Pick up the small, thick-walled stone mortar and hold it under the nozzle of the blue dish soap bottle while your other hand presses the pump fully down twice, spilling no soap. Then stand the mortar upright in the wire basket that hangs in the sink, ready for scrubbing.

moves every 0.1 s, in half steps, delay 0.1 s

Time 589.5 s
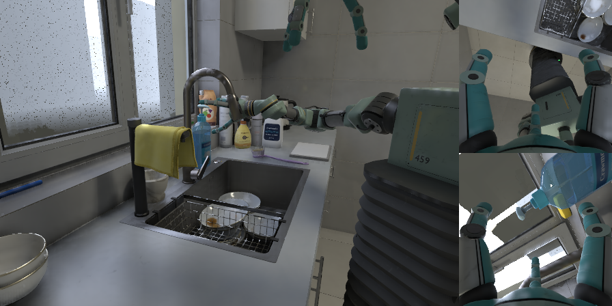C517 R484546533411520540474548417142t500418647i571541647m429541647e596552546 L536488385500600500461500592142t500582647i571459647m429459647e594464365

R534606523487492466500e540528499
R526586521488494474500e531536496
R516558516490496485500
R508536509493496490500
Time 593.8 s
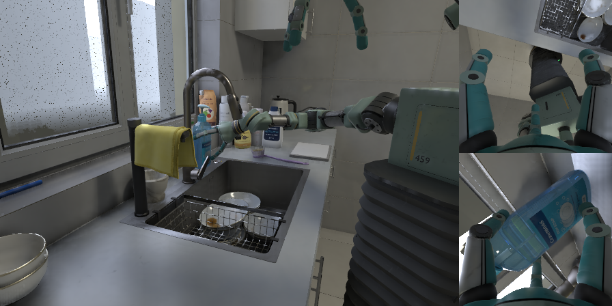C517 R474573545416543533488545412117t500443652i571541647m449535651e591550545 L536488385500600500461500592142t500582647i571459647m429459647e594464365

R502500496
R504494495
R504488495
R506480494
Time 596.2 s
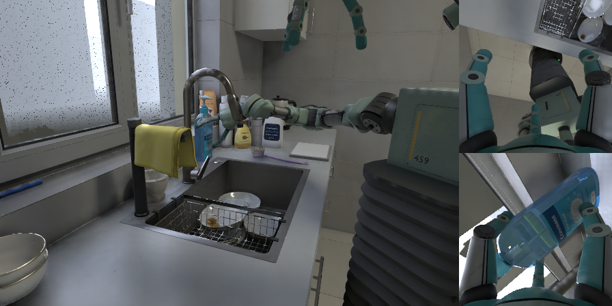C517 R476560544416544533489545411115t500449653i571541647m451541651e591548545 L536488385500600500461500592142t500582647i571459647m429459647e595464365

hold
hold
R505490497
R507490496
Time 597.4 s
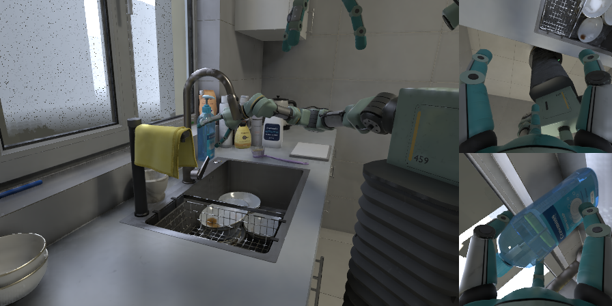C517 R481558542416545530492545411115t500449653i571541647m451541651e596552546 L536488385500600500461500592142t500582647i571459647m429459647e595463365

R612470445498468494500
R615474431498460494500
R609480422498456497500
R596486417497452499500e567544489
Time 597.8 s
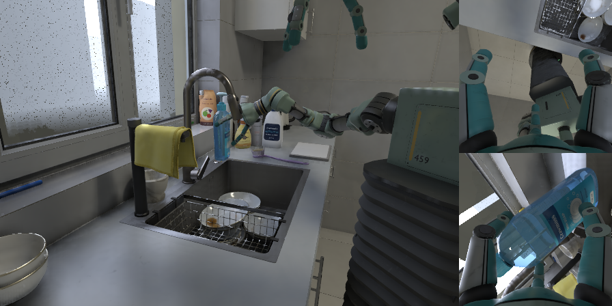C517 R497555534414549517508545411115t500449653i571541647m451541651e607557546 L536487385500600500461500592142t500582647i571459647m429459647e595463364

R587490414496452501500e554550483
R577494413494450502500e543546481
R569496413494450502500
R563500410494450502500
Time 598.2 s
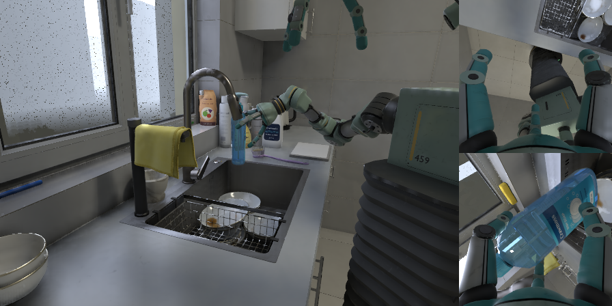C517 R514554517414549489536544417115t500449653i571541647m451541651e619566543 L536488385500600500461500592142t500582647i571459647m429459647e594464365

R557500409492452503500
R553502410492452503500
R547502411492452503500
R541504410492452503500
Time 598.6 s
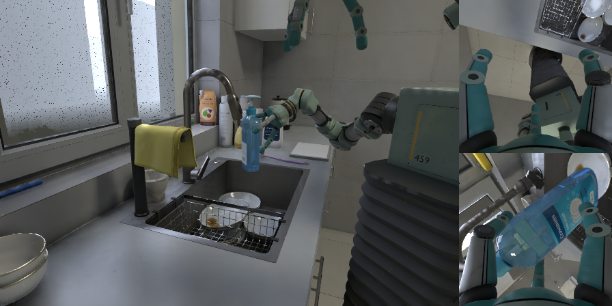C517 R523555501420548463557542429115t500449653i571541647m451541651e624569541 L536488385500600500461500592142t500582647i571459647m429459647e594464365

R537506408493452504500
R532506407493452504500
R525508404493452504500
R517506400492454503500
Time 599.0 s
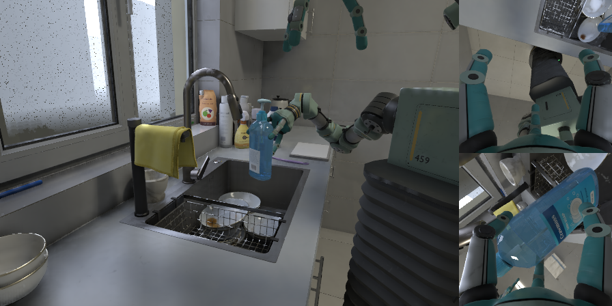C517 R529557485433545440574541447115t500449653i571541647m451541651e621571540 L536488385500600500461500592142t500582647i571459647m429459647e594464365

R512508396493454504500
R501510389493454504500
R492510383493454507500
R476510377493458507500
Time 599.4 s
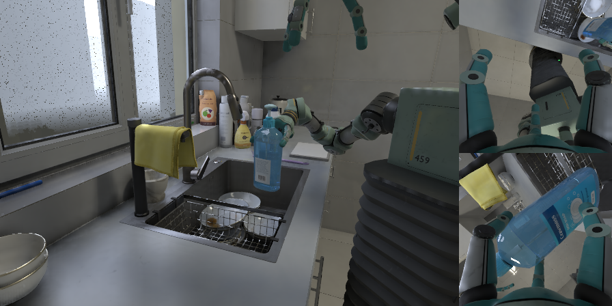C517 R530560466451541423585541468115t500449653i571541647m451541651e609572540 L536488385500600500461500592142t500582647i571459647m429459647e594464365

R466508376494464506500
R455506378494472506500
R451502383497480507500e375466478
R451498393499488506500
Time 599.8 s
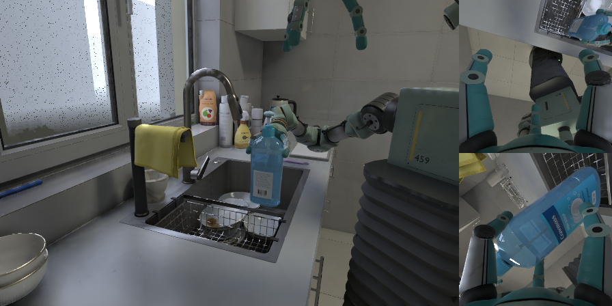C517 R524562444468537413589544486115t500449653i571541647m451541651e588568538 L536488385500600500461500592142t500582647i571459647m429459647e594463365

R453492404501494504500
R454490408e399488452
R451486408499502503500e402526426
R449484402501506502500e401546405
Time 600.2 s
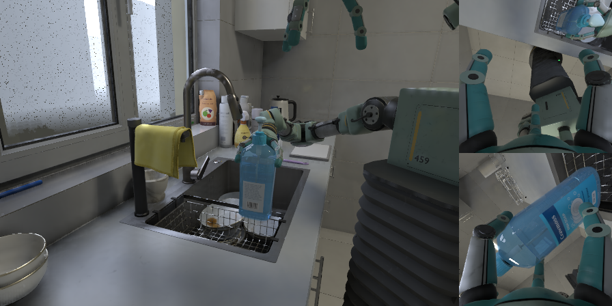C517 R515563427471537411588546490115t500449653i571541647m451541651e570565530 L536488385500600500461500592142t500582647i571459647m429459647e595463365

R442480392503510501500e396546387
R440478384504514499500e396540372
R436476379504518499500
R438480378504520499500
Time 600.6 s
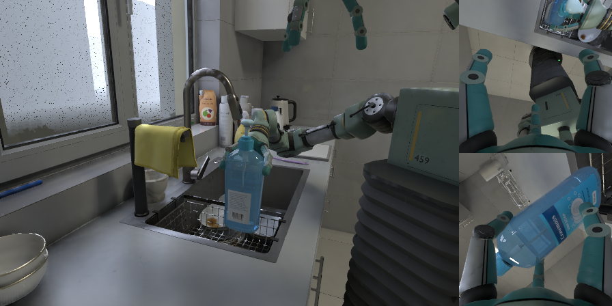C517 R504561409467539414588546487115t500449653i571541647m451541651e552572510 L536488385500600500461500592142t500582647i571459647m429459647e595463365

R439490382506522498500
R445504392505520497500
R460522421503516498500
R478536452
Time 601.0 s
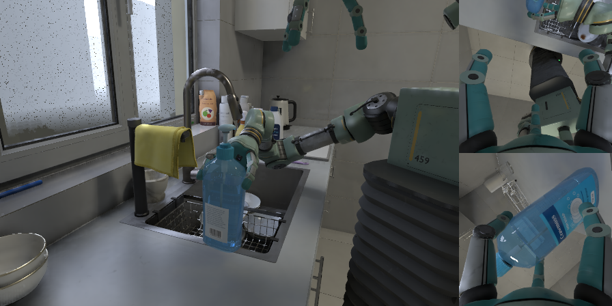C517 R493561389458543420587545479115t500449653i571541647m451541651e542574488 L536488385500600500461500592142t500582647i571459647m429459647e595463365

R491536479500506500500e512536471
R501528494
R502514499
R504506499
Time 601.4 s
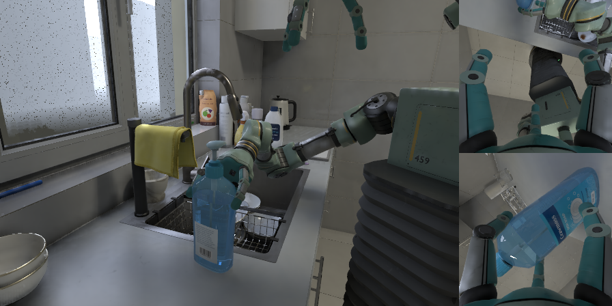C517 R491568385456544422586544476115t500449653i571541647m451541651e543579485 L536488385500600500461500592142t500582647i571459647m429459647e595463365

hold
hold
hold
hold
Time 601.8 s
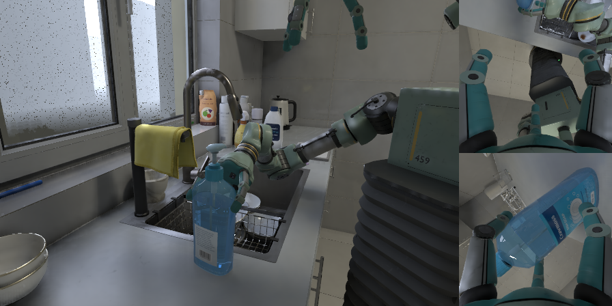C517 R491569385456543422586544476115t500448653i571541647m450540651e544580485 L536487385500600500461500592142t500582647i571459647m429459647e595463365

R502500499t500516499m513479502
Rt500505500i504502498m505484502
Rt500479496i513507492m485496497
Rt500460487i520512486m468512486
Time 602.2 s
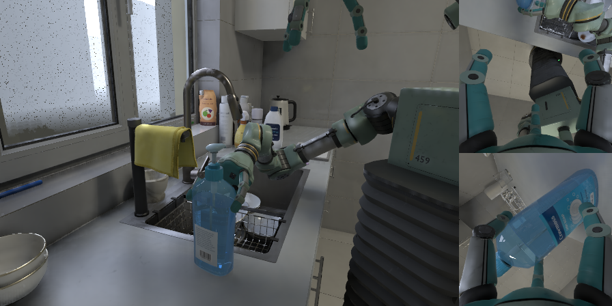C517 R491569385456543422586544476119t500446653i573542646m448539651e544580485 L536488385500600500461500592142t500582647i571459647m429459647e595463365

Rt500454481i520512484m460519478
Rt500463478i514508488m468516480
hold
Rt500490491
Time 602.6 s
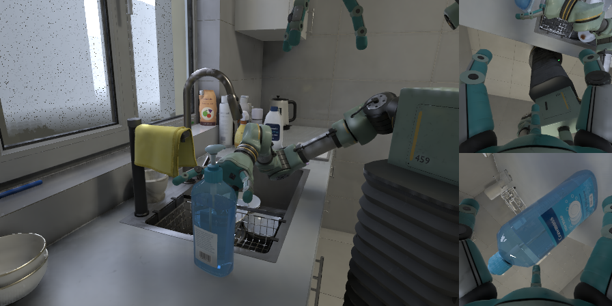C517 R491569385456543422586544476142t500399635i592553631m411553634e544580485 L536488385500600500461500592142t500582647i571459647m429459647e595463365

Rt500497497
hold
R506496501t500508507i492495506m509495506
R508494509t500512510i488493509m512493509
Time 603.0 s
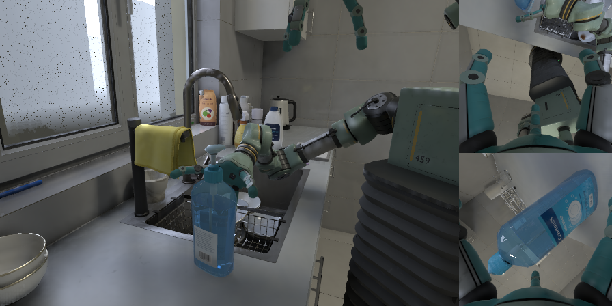C517 R491569385456543422586544476142t500391627i595555629m404555628e544580485 L536488385500600500461500592142t500582647i571459647m429459647e595463365

R517492522t500511509i489494508m511494508
R526490543t500513510i491495507m510494508
R539494566506498498500t500512508i489494508m511494508
R553502590515494497500t500512508i489494508m511494508
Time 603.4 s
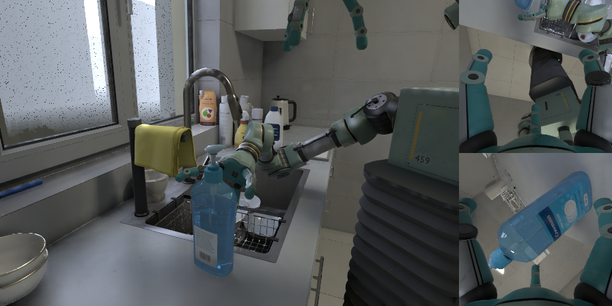C517 R494569390455543422586544476142t500407640i582547639m418547639e546578492 L536488385500600500461500592142t500582647i571459647m429459647e595463365

R555516598526490495500t500511505i489494506m511494506
R549528595534486494500t500509503i489494504m510494504e518442589
R534542588542486494500t500507501i490494502m509494502e514444568
R520550588545488499500t500505500i489493500m511493500e513450556
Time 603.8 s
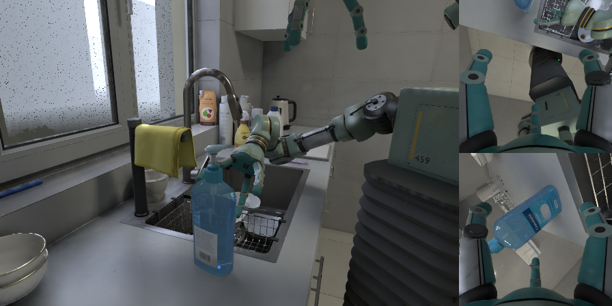C517 R501571404460554426588545485142t500419647i570540646m430541646e549571506 L536487385500600500461500592142t500582647i571459647m429459647e595463365

R496550592544496504500t500504500i490494500m510494500e517458551
R472548598540506514500t500507500i491495500m510495500e524472547
R447540598533516521500t500509500i490495500m510494500
R432528589526524528500t500509500i490495500m510494500
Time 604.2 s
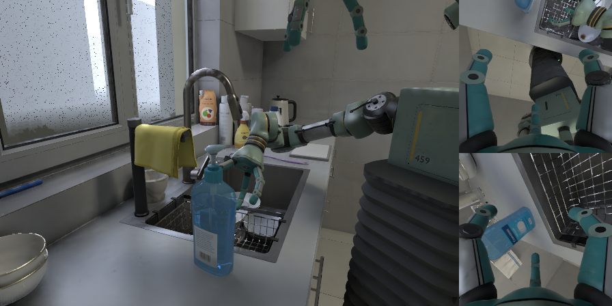C517 R501581421461570440588548500121t500427647i557533647m443533647e552564516 L536488385500600500461500592142t500582647i571459647m429459647e595463365

R426516576520528530500t500508500i491494500m510494500
R423508565518532531500t500508500i490494500m510494500
R423502558518534531500t500509500i490494500m510494500
R424498553519534528500t500509500i490494500m510494500
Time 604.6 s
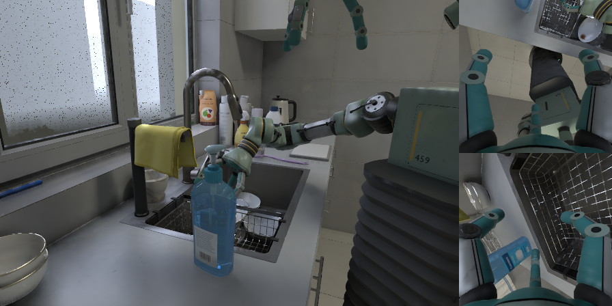C517 R486585437439568460576564494092t500439647i544525647m456525647e556564519 L536488385500600500461500592142t500582647i571459647m429459647e595463365

R425494550520534527500t500509500i490494500m511494500e487532466
R426490547523536523500t500509500i489494500m511494500
R425486545525536519500t500509500i489494500m510494500
R425480545526538514500t500511500i495497500m505497500
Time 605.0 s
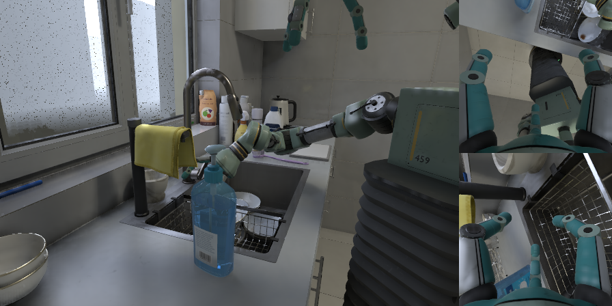C517 R474585445425562479565575488069t500449647i533519647m467519647e554568515 L536488385500600500461500592142t500582647i571459647m429459647e595463365

R425474545526538507500t500512500i496498500m504498500
R425466545525540498500t500513500
R433458540519536489500t500503499i495497499m505497499
R446452534512530482500t500511496i484491494m515491494
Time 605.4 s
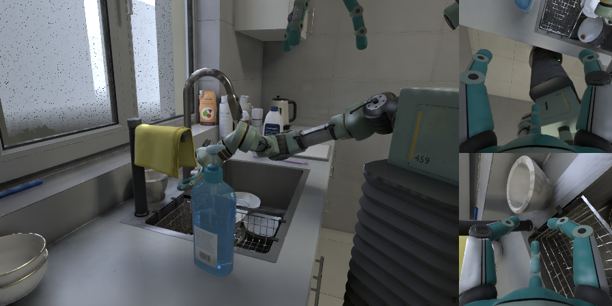C517 R458581456421560510559580486048t500465647i527515647m474515647e544568501 L536488385500600500461500592142t500582647i571459647m429459647e595463365

R465456523506522479500t500504499i497498499m503498499
R481464515499514481500t500511497i491495496m509495496
R494476506t500499502i509505503m492505503
hold
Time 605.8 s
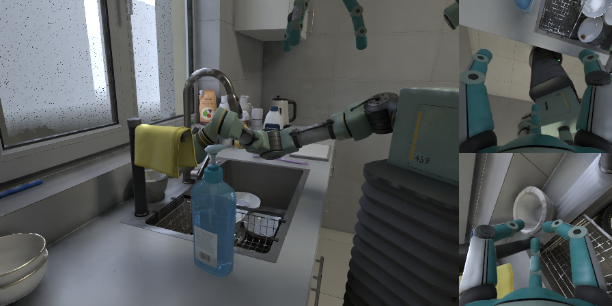C517 R452575460430569521566573480028t500474644i517510644m483510643e538563493 L536488385500600500461500592142t500582647i571459647m429459647e595463365

R503494501499500498500i508505503
hold
R503496498
hold
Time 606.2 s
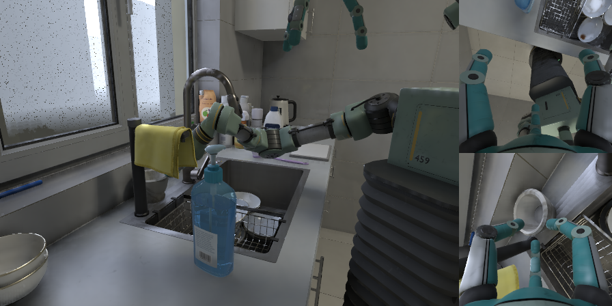C517 R452574460431570521567572479043t500470647i525515647m475515647e538563493 L536488385500600500461500592142t500582647i571459647m429459647e595463365

R502500499
R499510498
R494526502
R488546501
R482560502
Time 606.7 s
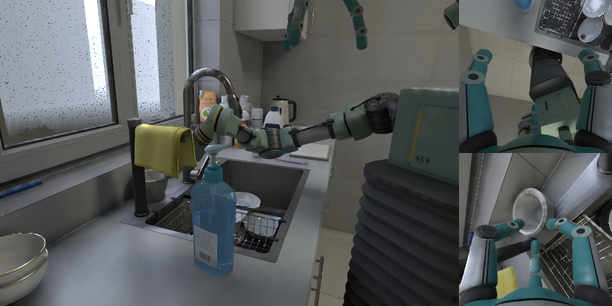C517 R451577461431570521567572479043t500470647i525515647m475515647e538564493 L536488385500600500461500592142t500582647i571459647m429459647e595463365

R478568503
R476562507
R478550507
R483534507
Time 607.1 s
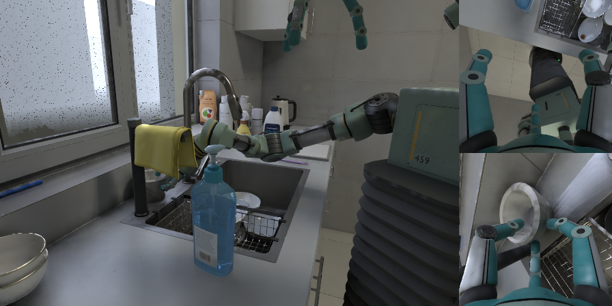C517 R447588461431570521567572479043t500470647i525515647m475515647e539567493 L536488385500600500461500592142t500582647i571459647m429459647e595463365

R489518505501502502500
R494508502
Rm500499500
R500498500500500500500
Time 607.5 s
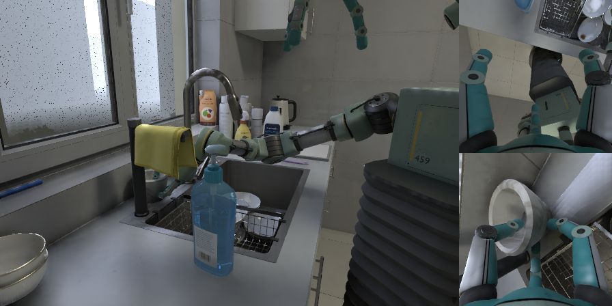C517 R444593462431569522566572479044t500470647i526515647m474516647e539568492 L536488385500600500461500592142t500582647i571459647m429459647e595463365

hold
Rm500498500
hold
hold
Rt500510500
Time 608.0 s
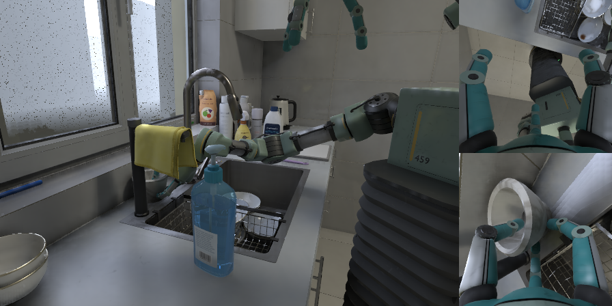C517 R444593462431570522566572479044t500470647i526515647m474515647e539568492 L536488385500600500461500592142t500582647i571459647m429459647e595463365

Rt500511501
Rt500517496
Rt500518493
Rt500518492
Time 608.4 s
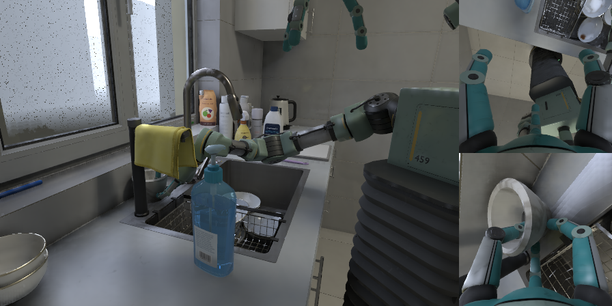C517 R444593462431570522566572479032t500488644i526515647m474515647e539568492 L536488385500600500461500592142t500582647i571459647m429459647e595463365

Rt500516493
Rt500514494
Rt500513495
Rt500513494
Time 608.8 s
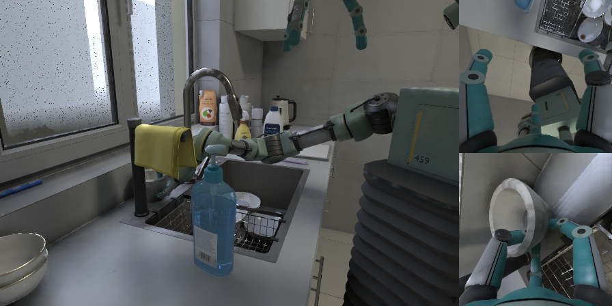C517 R444593462431570522566572479028t500497641i526517647m473517647e539567492 L536488385500600500461500592142t500582647i571459647m429459647e595463365

Rt500515492i500497499
Rt500513492
Ri498496499m500495499
hold
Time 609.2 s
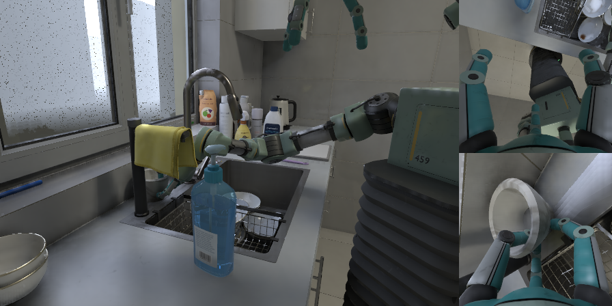C517 R444592463431569522566572479027t500500641i527518647m473518647e539567492 L536487385500600500461500592142t500582647i571459647m429459647e595463365

Lt500496500i496502500m504502500
R505496497 Lt500495500
R505492497 Lt500495500i496502500m504502500
R507482496 Lt500496500i496502500m504502500
R509470496 Lt500497500i496502500m504502500
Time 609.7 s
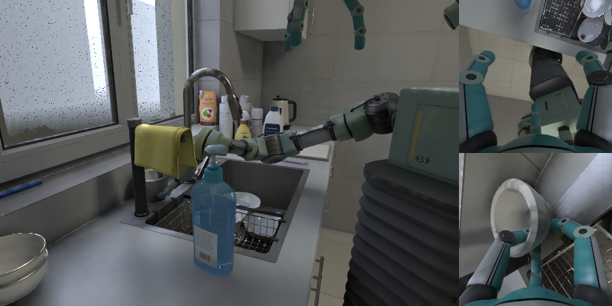C517 R444592462432570522567572479028t500501642i527519647m473518647e539567491 L536488385500600500461500592137t500576647i566461647m434461647e595463365

R514456496 Lt500497500i496502500m504502500
R517448496 Lt500497500i497502500m503502500
R518452495 Lt500497500i497502500m503502500
R518458495m504493499 Lt500497500i497502500m503502500
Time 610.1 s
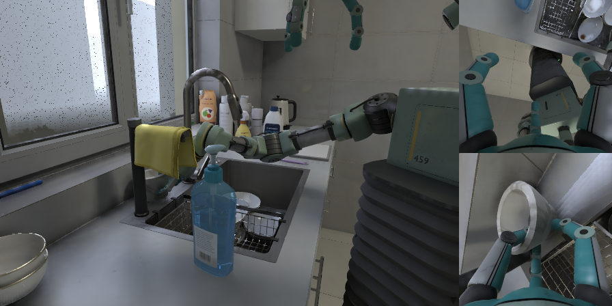C517 R445587462432570521567571479032t500502641i528521647m470520647e538565492 L536488385500600500461500592127t500572647i561464647m439464647e595463365

R514472496i496492499 Lt500497500i497502500m503502500
Lt500497500i497502500m503502500
Lt500497500i497502500m503502500
Rm505493499 Lt500497500i496502500m503502500
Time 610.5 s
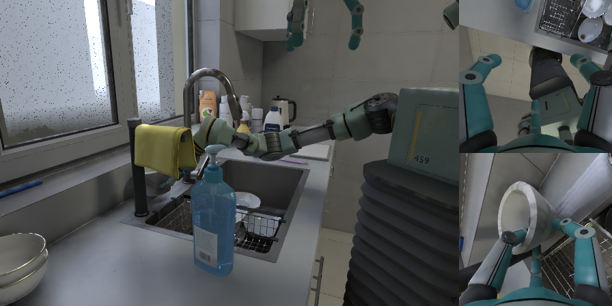C517 R447584461432570521567571479033t500502641i528522647m470520647e538565492 L536487385500600500461500592119t500568647i558466647m442467647e595463365

Lt500497500i496502500m504502500
Lt500497500i496502500m504502500
Lt500497500i496502500m504502500
Lt500497500i496502500m504502500
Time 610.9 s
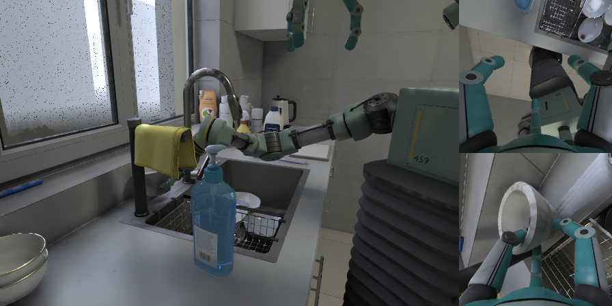C517 R447584461432570521567571479033t500502641i528522647m470520647e538565492 L536488385500600500461500592110t500564647i553469647m446469647e595463365

Lt500497500i496502500m504502500
R504490499502500503500 Lt500497500i496503500m504502500
Lt500496500i496503500m504503500
Lt500496500i496503500m504503500
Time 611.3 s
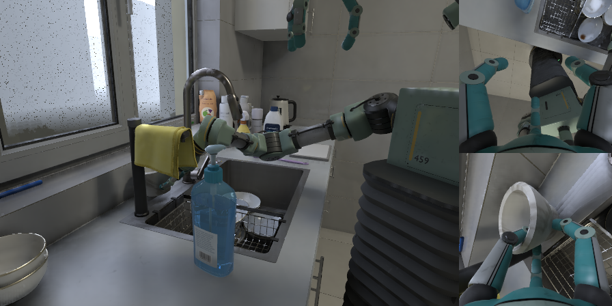C517 R447584461432570522567572480033t500502641i528522647m470521647e538565492 L536487385500600500461500592099t500560647i548472647m451472647e595463365

R506492498 Lt500496500i496502500m504503500
Lt500496500i496502500m504502500
Lt500496500i496502500m504502500
Lt500496500i496502500m504502500
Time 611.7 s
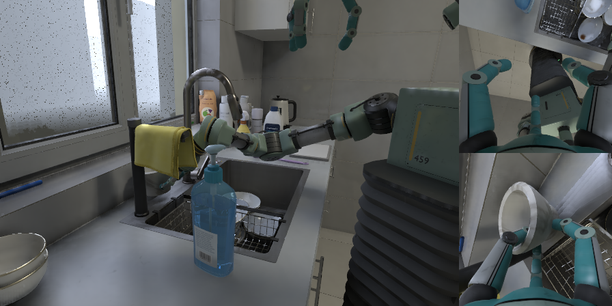C517 R447584461432569522566572480033t500502641i529522647m470521648e538565492 L536487385500600500461500592088t500555647i544475647m456475647e595463365

Lt500497500i496502500m504502500
Lt500496500i496503500m504502500
Lt500496500i496503500m504503500
Lt500495500i496503500m504503500
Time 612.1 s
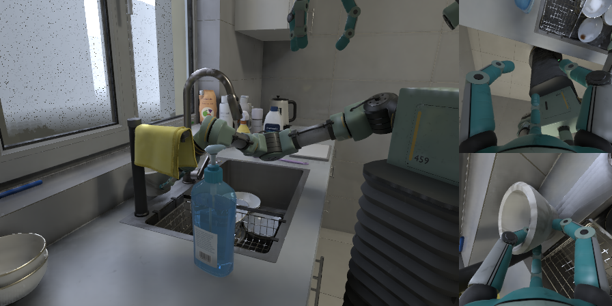C517 R447584461432570522566572480033t500502641i529522647m470521648e538565492 L536487385500600500461500592078t500550647i539477647m460477647e595463365

Lt500495500i495502500m504503500
Lt500495500i495502500m505502500
Lt500495500i495502500m505502500
Lt500495500i495503500m505502500
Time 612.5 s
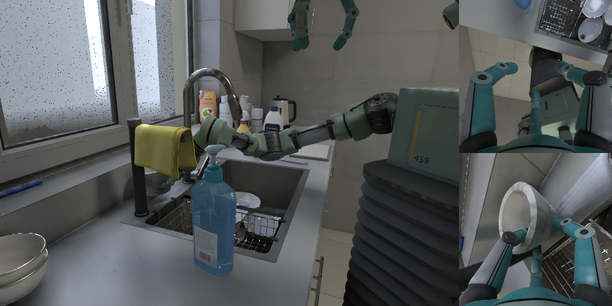C517 R447584461432570522566572480033t500502641i529522647m470521648e538565492 L536487385500600500461500592068t500545647i535480647m465480647e595463365

Lt500495500i495503500m505503500
Lt500495500i495503500m505503500
Lt500495500i495503500m505503500
Lt500494500i495503500m505503500
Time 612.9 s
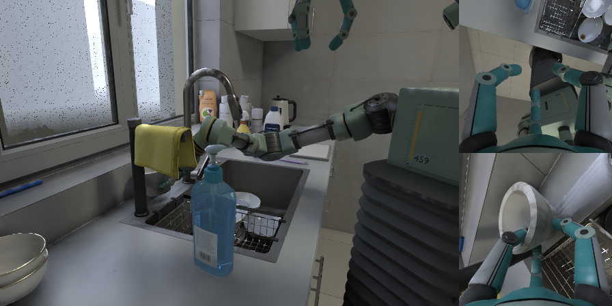C517 R447584461432570522566572480033t500502641i529522647m470521648e538565492 L536487385500600500461500592054t500538647i528483647m471483647e595463365

Lt500494500i495503500m505503500
Lt500494500i495503500m505503500
Lt500494500i495503500m505503500
Lt500494500i495503500m505503500
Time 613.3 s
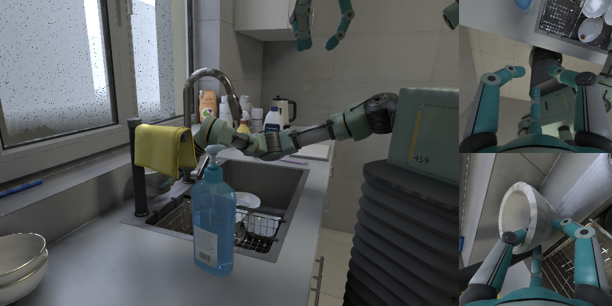C517 R447584461432570522566572480033t500502641i529522648m470521648e538565492 L536487385500600500461500592040t500530647i522487647m477486647e595463365

Lt500494500i495503500m505503500
Lt500494500i495503500m505503500
Lt500494500i495503500m505503500
Lt500494500i495503500m505503500
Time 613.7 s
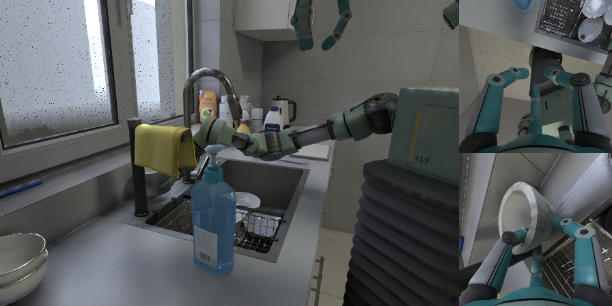C517 R447584461432570522566572480033t500502641i529522648m470521648e538565492 L536487385500600500461500592026t500523647i517490647m483490647e595463365

Lt500494500i495503500m505503500
Lt500494500i495503500m505503500
Lt500494500i495503500m505503500
Lt500494500i495503500m505503500
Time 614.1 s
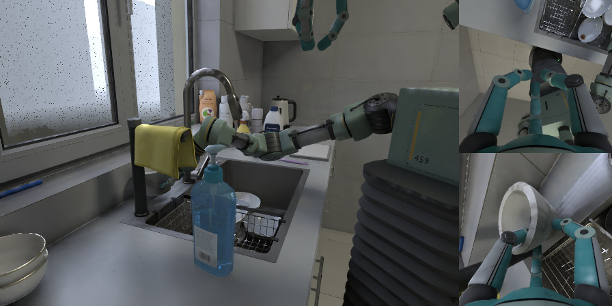C517 R447584461432570522566572480033t500502641i529522648m470521648e538565492 L536487385500600500461500592012t500515647i511493647m488493647e595463365

Lt500494500i495503500m505503500
Lt500494499i495504499m505503499
Lt500494499i495503499m505503499
R508492497499498503500 L508502497501498502500t500495500
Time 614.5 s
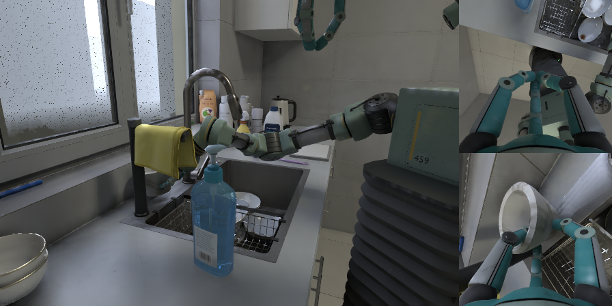C517 R447584461432570522566572480033t500502641i529522648m470521648e538565492 L536487385500600500461500592000t500509647i507496647m493496647e595463365

R516490492499496503500 L508504497501494502500t500499499i497502498m503502498
R532488483499490503500 L508508494501488502500t500496497i493504496m507504496
R552484473499482503500 L507514493501478502500t500496497
R569484463499474503500 L503518491502468503500t500495498i493504497
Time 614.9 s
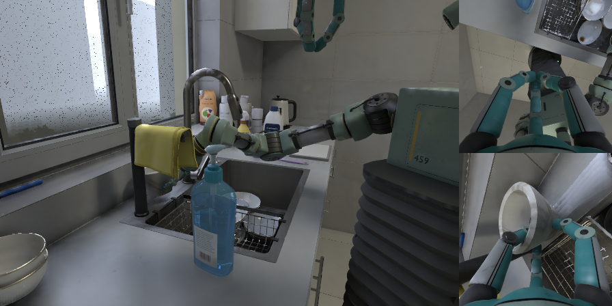C517 R451583459430569518567572483033t500502641i529522648m470521648e540566495 L536489385500600500455500589000t500508646i506497647m494497647e595463362

R584484454499470503500e527516537 L498522489505460504500
R594486447499466503500 L495522489508456504500
R597488443499462503500 L491524489509454503500
R595488441497460502500 L489522491512454504500
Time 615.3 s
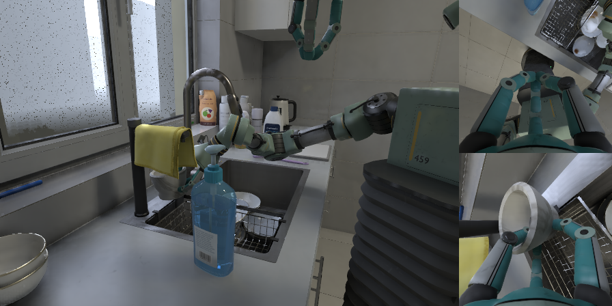C517 R463582451427569505568573494034t500502641i529522648m470521648e543567500 L534492384497600503437496578000t500508647i506497648m493497647e595463356

R594488440496460501500 L486522493511454502500
R594490440497460499500 L484520491513454501500t500496498
R595488437497458499500 L483522492513454501500
R592486436497456499500e513504516 L480520492514454500500i494504496m506503497
